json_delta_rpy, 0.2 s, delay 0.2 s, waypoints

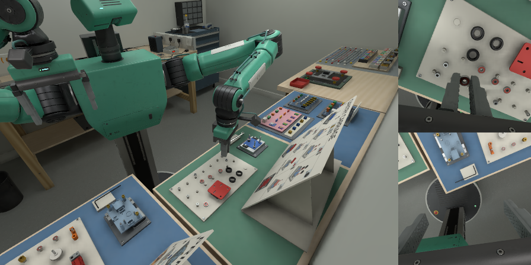R 363 -178 341, 0 0 -100, 0 -100 0, 110. L 464 229 86, 0 -1 -100, 50 -86 1, 14. Camera 891 -115 556, -71 40 -58, 52 85 -5

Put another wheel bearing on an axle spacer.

{"right": {"position": {"x": -0.2, "y": 0.4, "z": 0.3}, "rotation": {"roll": 0.0, "pitch": -0.1, "yaw": 0.0}}, "left": {"position": {"x": -9.3, "y": 104.7, "z": 0.0}, "rotation": {"roll": 1.2, "pitch": -0.1, "yaw": 0.0}, "grip": 0.00}}
